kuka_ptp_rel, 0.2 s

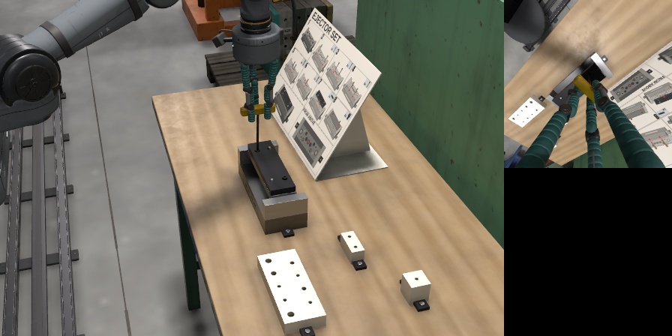R joints -13 -12 64 50 -22 78 1, 668 247 202, 1 0 -100, -3 100 0, 27. Torso joints 939. Base. Camera 335 -1057 966, 19 80 -56, 97 -25 -2

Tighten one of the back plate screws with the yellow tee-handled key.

PTP_REL {A1 -1.60, A2 2.06, A3 -1.21, A4 2.61, A5 0.55, A6 -1.64, A7 24.92}
GRIP(0.2)
